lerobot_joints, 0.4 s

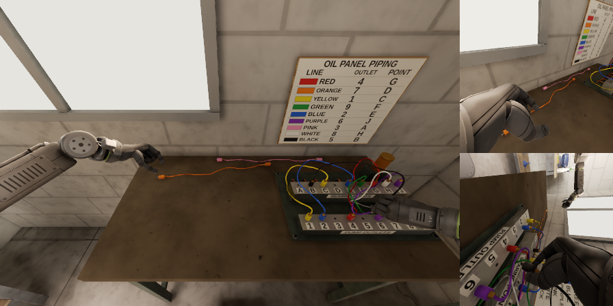R joints 96 114 -113 114 135 -37 -127, 388 -438 126, 71 -9 -70, 16 99 4, 4, tips 15 28 105, 13 53 105, 6 37 56, -9 35 50, -18 34 46. L joints 57 71 -57 104 105 -50 23, 509 234 178, -20 -61 -77, -97 23 7, 16, tips 13 -19 104, 13 -60 105, 5 -36 62, -8 -34 56, -18 -33 50. Torso joints 744. Base. Head 0 42. Camera 135 0 571, 74 0 -67, 0 -100 0
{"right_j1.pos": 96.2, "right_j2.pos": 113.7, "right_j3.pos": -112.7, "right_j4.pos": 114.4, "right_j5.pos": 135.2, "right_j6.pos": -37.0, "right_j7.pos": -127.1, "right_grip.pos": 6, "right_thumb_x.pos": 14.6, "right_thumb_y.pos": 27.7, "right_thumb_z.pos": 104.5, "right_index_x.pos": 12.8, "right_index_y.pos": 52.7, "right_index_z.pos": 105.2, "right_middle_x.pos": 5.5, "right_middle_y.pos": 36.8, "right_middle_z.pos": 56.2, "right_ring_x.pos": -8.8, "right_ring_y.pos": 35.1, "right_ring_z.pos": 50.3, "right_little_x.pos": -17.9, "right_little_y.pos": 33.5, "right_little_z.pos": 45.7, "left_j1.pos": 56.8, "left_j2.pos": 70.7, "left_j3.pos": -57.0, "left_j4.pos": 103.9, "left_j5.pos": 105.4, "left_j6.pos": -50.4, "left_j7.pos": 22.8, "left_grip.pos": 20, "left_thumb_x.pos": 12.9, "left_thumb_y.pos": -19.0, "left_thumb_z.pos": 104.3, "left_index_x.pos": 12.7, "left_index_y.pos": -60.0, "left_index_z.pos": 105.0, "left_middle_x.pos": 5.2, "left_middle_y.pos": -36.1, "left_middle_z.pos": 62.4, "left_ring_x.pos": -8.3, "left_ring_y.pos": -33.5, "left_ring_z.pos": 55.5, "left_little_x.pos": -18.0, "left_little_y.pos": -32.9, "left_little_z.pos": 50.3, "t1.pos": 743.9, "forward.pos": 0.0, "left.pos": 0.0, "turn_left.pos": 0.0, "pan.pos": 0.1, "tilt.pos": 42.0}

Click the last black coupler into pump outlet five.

{"right_j1.pos": 106.4, "right_j2.pos": 112.0, "right_j3.pos": -128.2, "right_j4.pos": 107.0, "right_j5.pos": 145.2, "right_j6.pos": -39.5, "right_j7.pos": -148.8, "right_grip.pos": 0, "right_thumb_x.pos": 14.5, "right_thumb_y.pos": 32.7, "right_thumb_z.pos": 103.6, "right_index_x.pos": 13.8, "right_index_y.pos": 46.7, "right_index_z.pos": 104.2, "right_middle_x.pos": 5.4, "right_middle_y.pos": 36.9, "right_middle_z.pos": 55.9, "right_ring_x.pos": -8.8, "right_ring_y.pos": 35.1, "right_ring_z.pos": 49.4, "right_little_x.pos": -17.9, "right_little_y.pos": 34.5, "right_little_z.pos": 44.7, "left_j1.pos": 56.8, "left_j2.pos": 70.8, "left_j3.pos": -57.0, "left_j4.pos": 104.0, "left_j5.pos": 105.4, "left_j6.pos": -50.4, "left_j7.pos": 22.8, "left_grip.pos": 20, "left_thumb_x.pos": 12.8, "left_thumb_y.pos": -19.2, "left_thumb_z.pos": 104.3, "left_index_x.pos": 12.7, "left_index_y.pos": -60.3, "left_index_z.pos": 104.9, "left_middle_x.pos": 5.1, "left_middle_y.pos": -36.2, "left_middle_z.pos": 62.1, "left_ring_x.pos": -8.4, "left_ring_y.pos": -33.4, "left_ring_z.pos": 55.4, "left_little_x.pos": -17.6, "left_little_y.pos": -33.0, "left_little_z.pos": 50.0, "t1.pos": 744.0, "forward.pos": 0.1, "left.pos": -0.3, "turn_left.pos": 0.0, "pan.pos": 0.0, "tilt.pos": 42.0}
